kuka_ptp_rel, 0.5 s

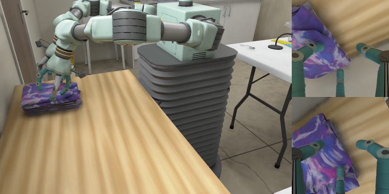R joints 102 21 -105 87 -126 82 16, 642 -90 92, 43 0 -90, -78 -50 -37, 74, tips 0 -45 147, 39 22 147, -40 23 147. L joints 105 20 -109 87 -122 80 138, 639 90 97, 42 1 -91, -1 100 1, 75, tips 0 45 147, 40 -23 147, -39 -23 147. Torso joints 263. Base. Camera 582 949 509, -31 -82 -49, -93 36 0

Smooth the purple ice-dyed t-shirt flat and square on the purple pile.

R: PTP_REL {A1 0.97, A2 0.60, A3 1.11, A4 -2.73, A5 7.85, A6 -0.66, A7 -15.66}
R: GRIP(40.3)
R: SET_thumb({thumb_x 0.0, thumb_y 19.6, thumb_z 0.2})
R: SET_index({index_x -16.8, index_y -9.3, index_z 0.1})
R: SET_middle({middle_x 16.0, middle_y -8.5, middle_z 0.2})
L: PTP_REL {A1 0.57, A2 0.88, A3 1.34, A4 -1.53, A5 6.03, A6 -0.63, A7 -12.10}
L: GRIP(40.2)
L: SET_thumb({thumb_x 0.0, thumb_y -20.6, thumb_z 0.2})
L: SET_index({index_x -16.1, index_y 8.8, index_z -0.2})
L: SET_middle({middle_x 16.4, middle_y 9.5, middle_z 0.2})
